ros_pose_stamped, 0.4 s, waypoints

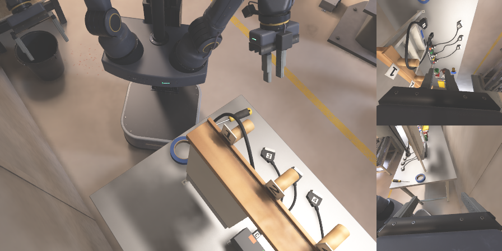R 321 -286 1176, 55 56 -62, 67 -74 -7, 110. L 434 378 1340, 50 24 -83, -55 83 -9, 28. Base. Camera 893 185 1989, -41 0 -91, -12 99 5
right_pose: {position: {x: 0.3208, y: -0.2860, z: 1.1755}, orientation: {x: -0.845, y: -0.307, z: -0.395, w: 0.186}}
right_gripper: {position: 0.1100}
left_pose: {position: {x: 0.4342, y: 0.3782, z: 1.3404}, orientation: {x: -0.286, y: 0.912, z: 0.041, w: 0.289}}
left_gripper: {position: 0.0280}
base: {forward: 0.0000, left: 0.0000, turn_left: 0.000}

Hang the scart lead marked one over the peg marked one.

right_pose: {position: {x: 0.3208, y: -0.2857, z: 1.1756}, orientation: {x: -0.845, y: -0.307, z: -0.396, w: 0.185}}
left_pose: {position: {x: 0.4173, y: 0.3903, z: 1.3400}, orientation: {x: -0.287, y: 0.913, z: 0.042, w: 0.287}}
base: {forward: -0.0002, left: 0.0000, turn_left: 0.000}
